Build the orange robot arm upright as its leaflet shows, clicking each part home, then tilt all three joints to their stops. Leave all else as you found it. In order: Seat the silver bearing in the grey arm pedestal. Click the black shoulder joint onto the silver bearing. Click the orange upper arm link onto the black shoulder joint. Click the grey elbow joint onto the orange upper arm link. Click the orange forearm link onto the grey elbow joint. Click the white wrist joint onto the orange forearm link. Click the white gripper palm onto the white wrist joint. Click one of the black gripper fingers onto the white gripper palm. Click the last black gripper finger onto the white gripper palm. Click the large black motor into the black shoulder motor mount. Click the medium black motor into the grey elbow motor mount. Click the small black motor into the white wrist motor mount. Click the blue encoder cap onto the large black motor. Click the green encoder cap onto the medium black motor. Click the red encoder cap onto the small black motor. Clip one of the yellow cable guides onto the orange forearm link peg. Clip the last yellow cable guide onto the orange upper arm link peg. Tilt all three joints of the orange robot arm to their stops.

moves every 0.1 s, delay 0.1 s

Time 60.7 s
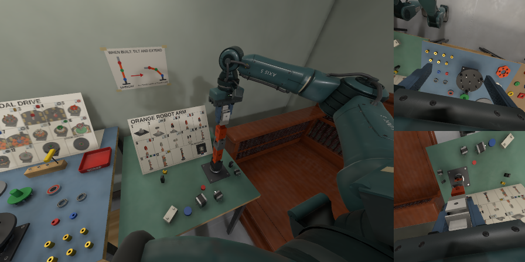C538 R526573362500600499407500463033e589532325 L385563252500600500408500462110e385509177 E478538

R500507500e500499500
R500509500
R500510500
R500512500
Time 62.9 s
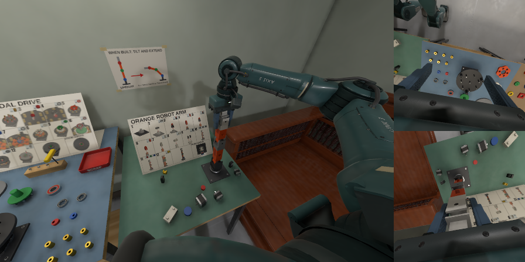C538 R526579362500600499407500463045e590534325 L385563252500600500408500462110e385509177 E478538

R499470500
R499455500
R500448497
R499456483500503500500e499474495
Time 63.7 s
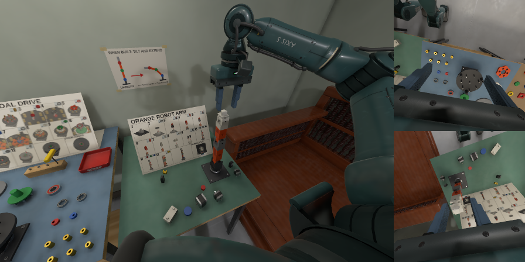C538 R525553349501600500404501471045e591519322 L385563252500600500408500462110e385509177 E478538

R478538466499513500500e495506505
R474545474499512500500
R472549480499512501500
R472549484500512501500
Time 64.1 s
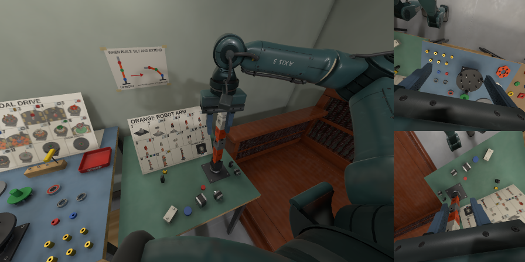C538 R516567333501600500400501490045e589521323 L385563252500600500408500462110e385509177 E478538

R473548485500511501500
R472549484500511501500
R472550485500511500500
R472549485500511500500
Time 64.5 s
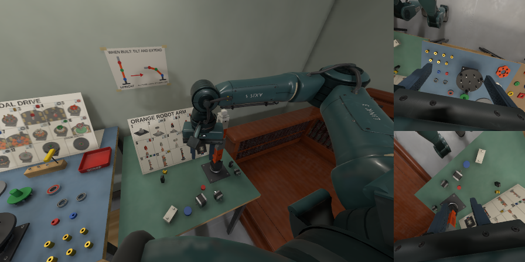C538 R504588326501600500400501508045e578527330 L385563252500600500408499462110e385509177 E478538

R472549485499511501506
R473547486500511501500
R473549485500511501500
R472549485500511501500
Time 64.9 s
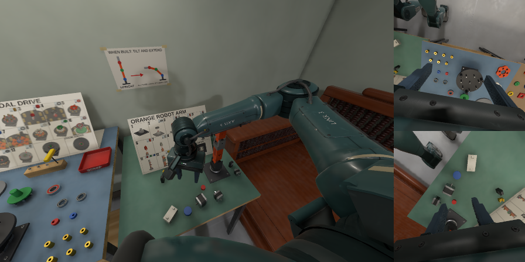C538 R492610319502600499403502525051e562538335 L385563252500600500408499462110e385509177 E478538

R473549484500511500500
R475549482500511500500
R477547481501511501500
R482537485501508501500
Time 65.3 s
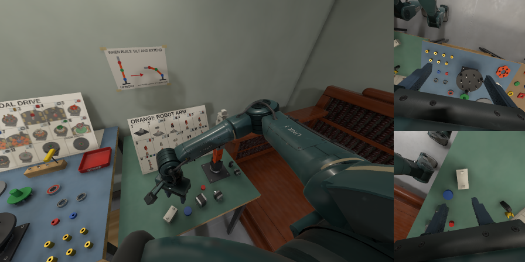C538 R480632312502600499409502541051e546552334 L385563252500600500408499462110e385509177 E478538

R488526489500506501500
R494513495
hold
hold
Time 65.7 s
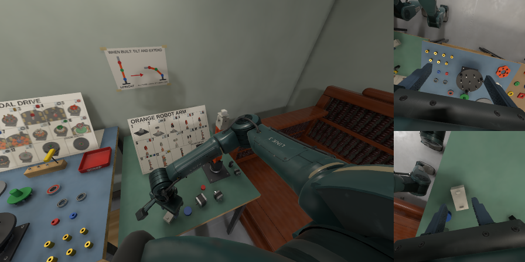C538 R474644307501600500413501550051e539560332 L385563252500600500408499462110e385509177 E478538

hold
R500514500
R500527501
R500524501
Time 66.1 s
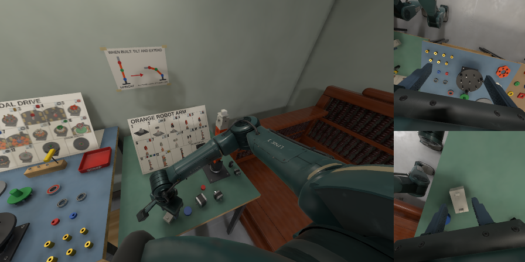C538 R474648307501600499413501550051e538562331 L385563252500600500408500462110e385509177 E478538

R501515500501500500460
R500507500501500500460
R500502500500500500460
R500500500500500500460
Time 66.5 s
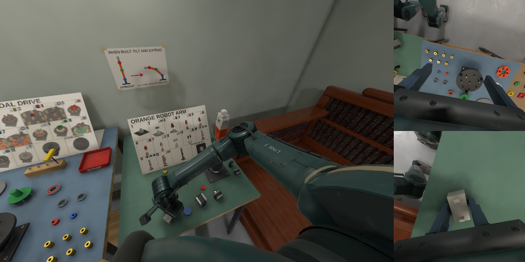C538 R475654307501600500413501550035e537566330 L385563252500600500408500462110e385509177 E478538

hold
hold
R500497500
R500485500
R502471502500501500500e504480507
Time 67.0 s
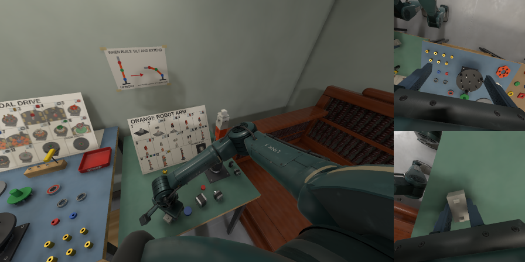C538 R475654307501600500413501550030e537566330 L385563252500600500408500462110e385509177 E478538

R509459509500503500500
R516453516499505499500
R522452520499507499500
R526453521500507500500
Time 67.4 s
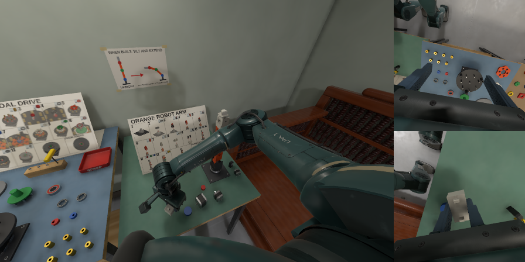C538 R478637311501600500415501553030e544555334 L385563252500600500408500462110e385509177 E478538

R527453519500508500500
R527452517500508499500
R527452515500508499500
R527452515500508500500
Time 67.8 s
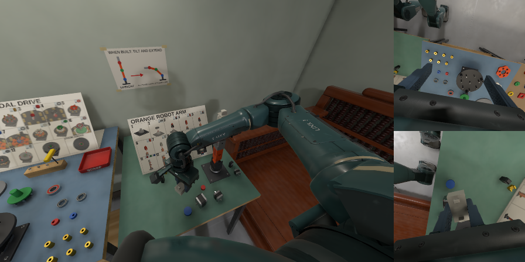C538 R490616319501600500423501563030e560543335 L385563252500600500408500462110e385509177 E478538

R527452514500508500500e533474491
R527451514499508499500e531474489
R527451515499508499500
R527451515500508499500
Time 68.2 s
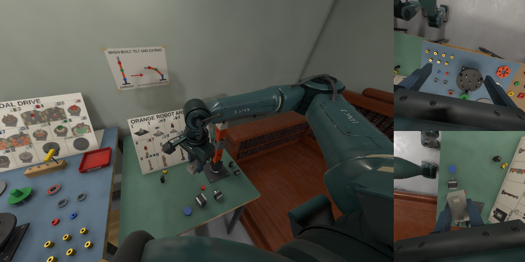C538 R502594326500600500431500572030e576531331 L385563252500600500408500462110e385509177 E478538

R527452515500508499500
R527451515500508499500
R527451516500509500500
R526453518500509500500e516485487
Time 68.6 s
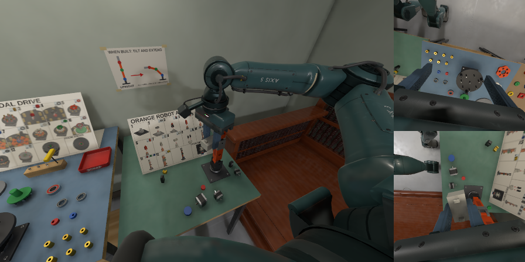C538 R514572332501600500440501580030e587524325 L385562252500600500408500462110e385509177 E478538

R525457525500509499500
R522465533500510499500
R514485544500510500500
R506503550500509500500
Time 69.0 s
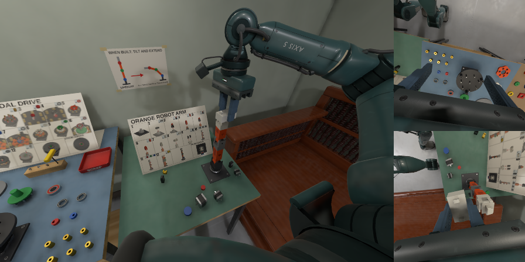C538 R525553343501600499453501588030e592519321 L385563252500600500408500462110e385509177 E478538

R502511543500507499500
R500510529501504499500
R499507515
R499505505
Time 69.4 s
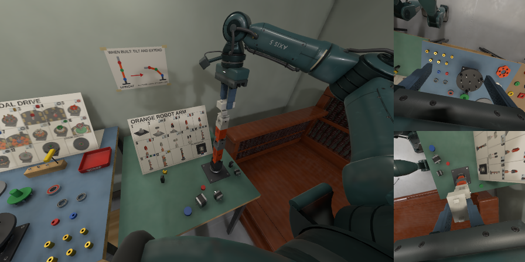C538 R527555360501600498462502593030e588521324 L385563252500600500408500462110e385509177 E478538

hold
hold
hold
hold
R499505500500501501500
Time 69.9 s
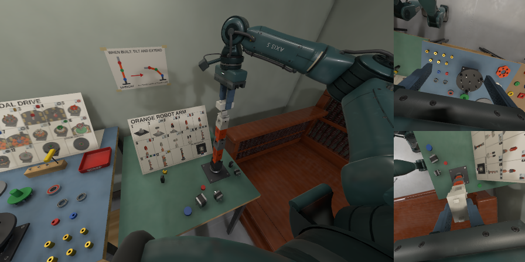C538 R527556362501600499462501593030e587521324 L385563252500600500408500462110e385509177 E478538

R499510500
R500511501
R500511500
R500511500
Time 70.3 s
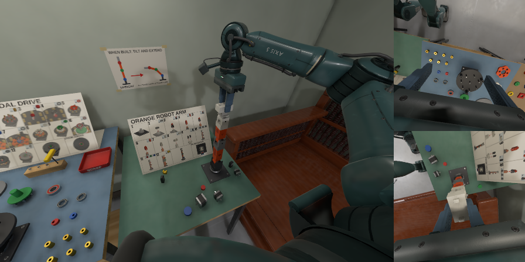C538 R526560362500600499463501593030e588523324 L385563252500600500408500462110e385509177 E478538

R500511500
R501512500
R501512500e502500499
R501514500e502501499
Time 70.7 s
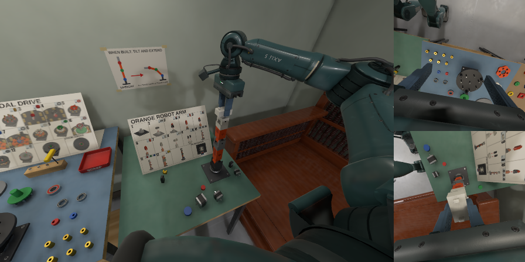C538 R526564362500600500463500593030e589524324 L385563252500600500408500462110e385509177 E478538

R500515501
hold
R501514501
R500508501
R500502501
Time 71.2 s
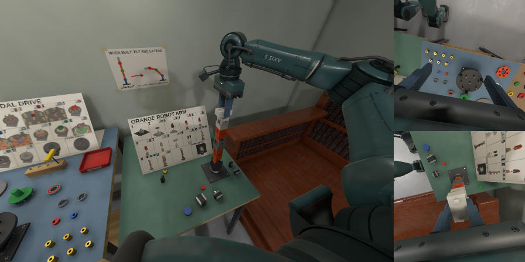C538 R527564362501600500463500593030e589523324 L385563252500600500408500462110e385509177 E478538

R500500500
hold
hold
R499500500500500500500
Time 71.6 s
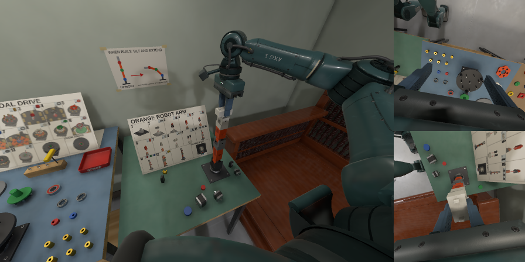C538 R527564362501600499463501593030e589523324 L385563252500600500408500462110e385509177 E478538

R499500500500500500512
hold
hold
hold
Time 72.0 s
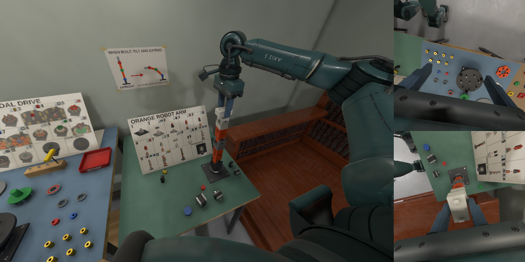C538 R526564362501600499463501593042e589523324 L385563252500600500408500462110e385509177 E478538

R500498500
R500486500
R500472498500501500500
R498464487501506500500
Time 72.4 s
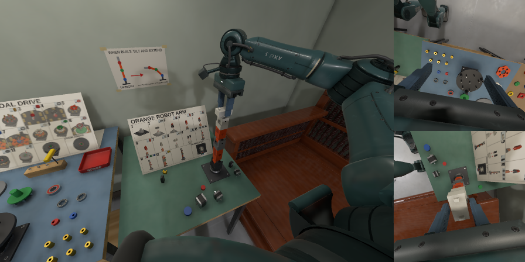C538 R526561362501600499463501593042e588522324 L385563252500600500408499462110e385509177 E478538

R493467475502512500500
R486487465504519501500
R478511463504526503492
R472530475504528504500e495501503
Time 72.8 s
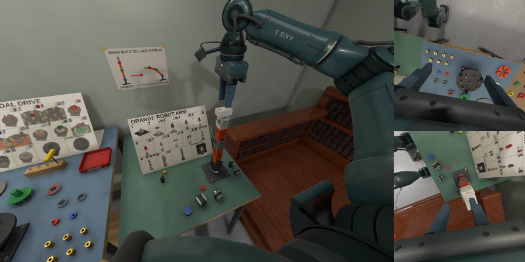C538 R523549352500600503481497598042e588517322 L385563252500600500408500462110e385509177 E478538

R467542488504527504500e488503508
R465546497503526505500
R466546501503525505500
R466547503503524505500
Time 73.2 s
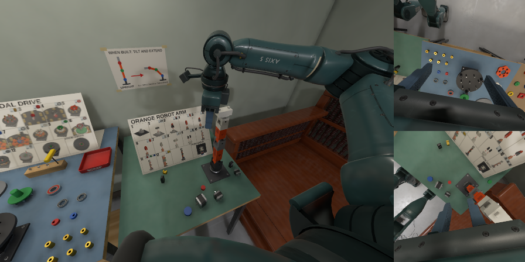C538 R509566345497599510522491597034e584519325 L385563252500600500408500462110e385509177 E478538

R465547504503523505500
R465548504504524505500
R466547504504524505500e467514511
R467546504504523505500
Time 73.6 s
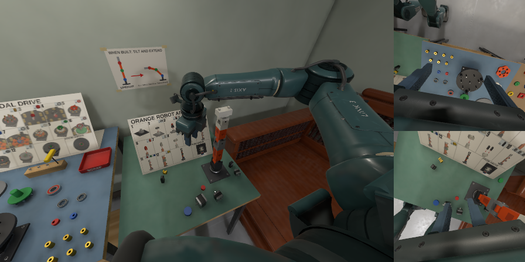C538 R494587346496598517556488582034e570526332 L385563252500600500408499462110e385509177 E478538

R466547504504523505500
R466547504503524505500
R467548504503524505500
R467547503504523505500
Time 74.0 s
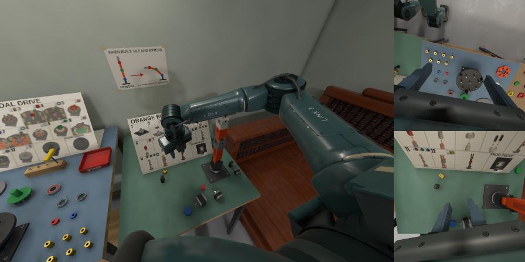C538 R479607348497597523582489555034e553534335 L385562252500600500408499462110e385509177 E478538

R468547502505523505500
R468549500505524506500
R471547499504523507500
R478538498503518506500
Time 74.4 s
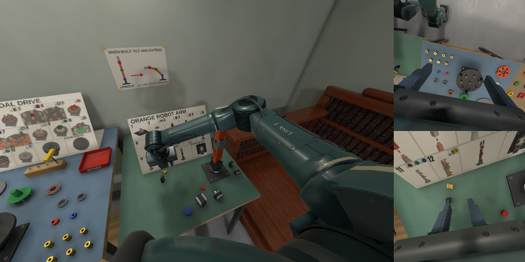C538 R465628348500595530597493522034e535549333 L385563252500600500408499462110e385509177 E478538

R485526498503512504500
R492513499502506502500
hold
hold
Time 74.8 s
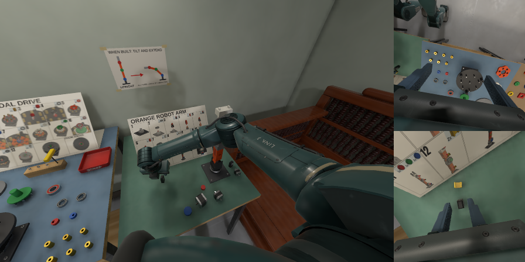C538 R458640347501594534600498502034e526558329 L385563252500600500408499462110e385509177 E478538

hold
hold
R500510501
R501519501
R501523500
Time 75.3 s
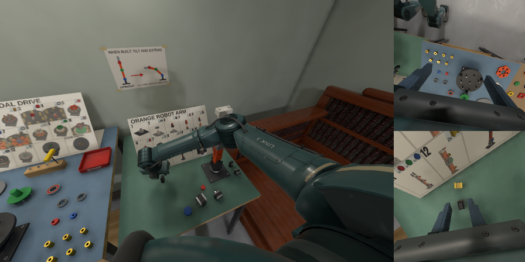C538 R458641348501594534600498502034e526559329 L385563252500600500408500462110e385509177 E478538

R500521501e496508495
R500515500
R500509500500500501466
R500505500
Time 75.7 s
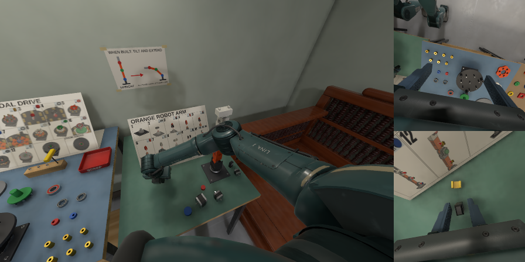C538 R458650348501594534600498503034e524563327 L385563252500600500408500462110e385509177 E478538

hold
hold
hold
hold
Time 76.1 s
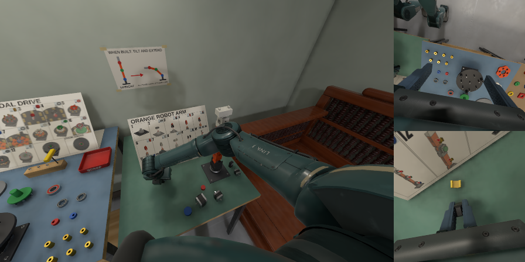C538 R458652348500594534600499503014e524564327 L385563252500600500408500462110e385509177 E478538

R500497500
R500484500
R502470501500499500500
R512459503500498499500
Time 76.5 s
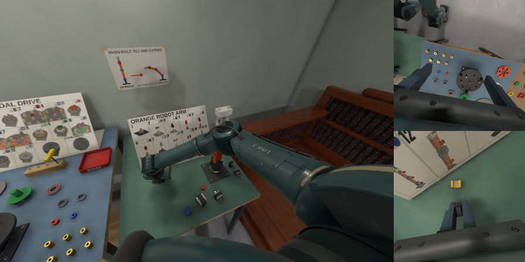C538 R458649348500594534600499503013e525562327 L385563252500600500408500462110e385509177 E478538

R523452505500497499500
R531452505499497500500
R534453504499496500500
R535453502500496500500e541467507
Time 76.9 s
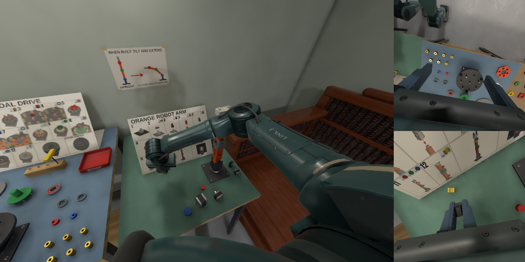C538 R467629349498594534600499507013e538550334 L385563252500600500408500462110e385509177 E478538

R535452501500496499500
R535454499499496499500
R534453498499496500500
R534452498500496499500
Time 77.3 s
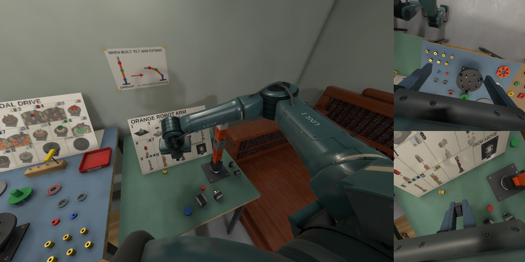C538 R482608350496594534599500513013e557536335 L385563252500600500408500462110e385509177 E478538

R535452498500496499500
R534453499499496499500e540478486
R535452499499496499500e539479483
R535452498500496500500e538484481
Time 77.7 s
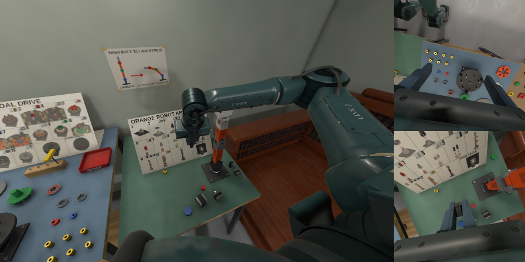C538 R497586349494594533598499520013e575526331 L385563252500600500408500462110e385509177 E478538

R534452498500496500500e536487480
R534452498499496499500
R534452499499496499500
R536453503500495499500
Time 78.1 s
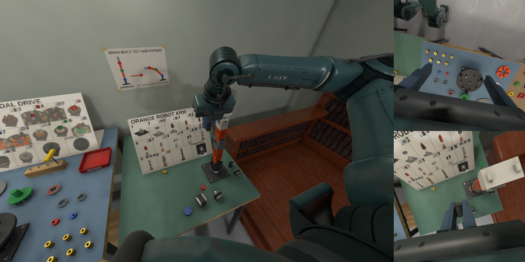C538 R512565348492594532597500526013e591520322 L385563252500600500408500462110e385509177 E478538

R535458509500495500500
R530473526500495500500
R522491539500495500500
R512504538500496500500
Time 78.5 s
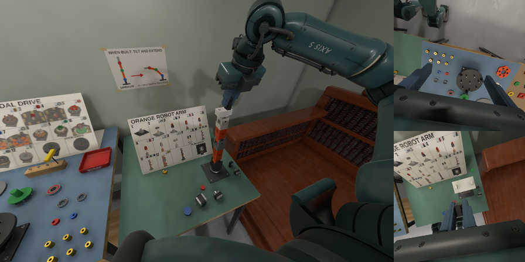C538 R527548353489594531594500533013e600520315 L385563252500600500408500462110e385509177 E478538

R505508528
R502507515501499499500
R500505505
hold
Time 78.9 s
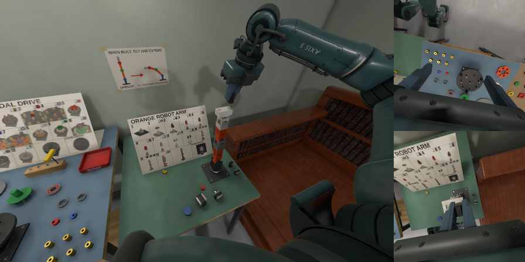C538 R531550365488595530593500537013e600522316 L385563252500600500408500462110e385509177 E478538

hold
hold
R499503499499502501500
R499506499499503501500
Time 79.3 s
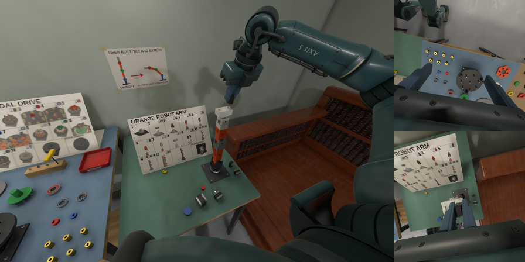C538 R530551365488594531593500537013e600523316 L385563252500600500408500462110e385509177 E478538

R499507500e502499498
R500505500
R500504500
R500506500
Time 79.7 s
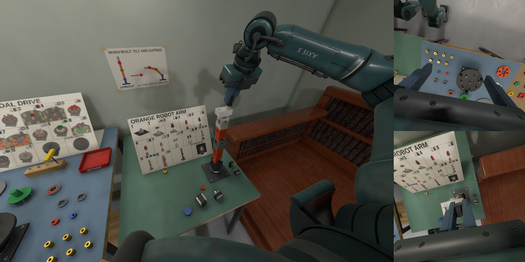C538 R530553365488594531594501535013e600522315 L385563252500600500408500462110e385509177 E478538

R500508500
R500508500
R500508500
R500510500
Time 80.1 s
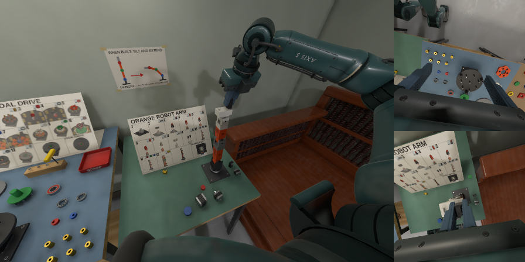C538 R530556365488594531594500535013e601523315 L385563252500600500408500462110e385509177 E478538

R500512500
R500514500
hold
R500512500
R500507500
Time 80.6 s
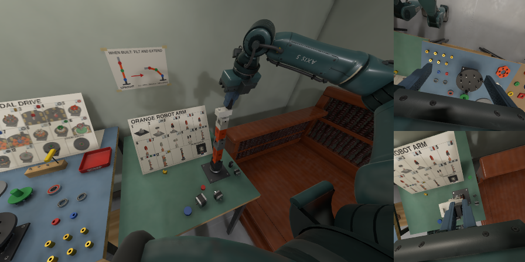C538 R530556365488594532594500535013e601524316 L385563252500600500408500462110e385509177 E478538

R500502500
R499501500
hold
hold
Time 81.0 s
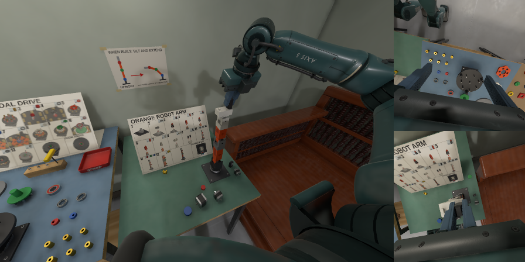C538 R530556365489594531594500535013e601524315 L385563252500600500408500462110e385509177 E478538

hold
R500501500499500501512
hold
hold
R500500500500500500500
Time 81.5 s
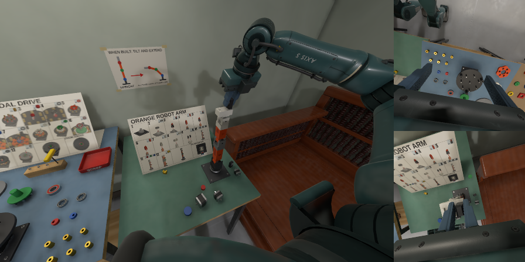C538 R530556365488595530594501535022e601524315 L385563252500600500408500462110e385509177 E478538

R500492500
R500478501
R502467495499501501500
R507464483498504501500
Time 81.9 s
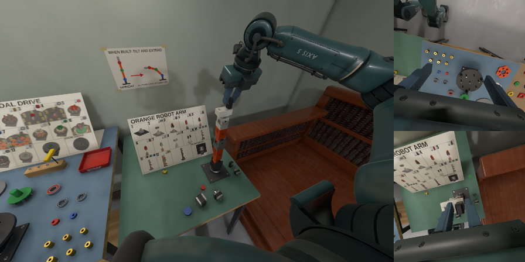C538 R530552365488595530594501535025e600522316 L385563252500600500408499462110e385509177 E478538

R514473469496507502500
R520491457494509504500e522504481
R523503451493511505500e527510476
R525507447493512504500e527514474
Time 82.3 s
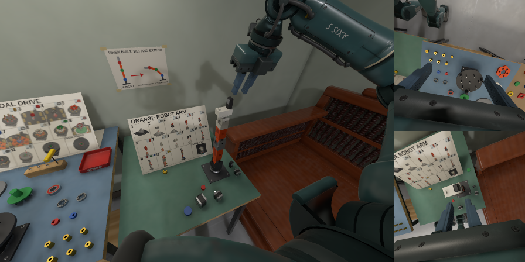C538 R536541352487596526596506526025e605521311 L385563252500600500408500462110e385509177 E478538

R525511447492513504500
R525517450490515505500
R521528464489516505500
R515543484488518504500
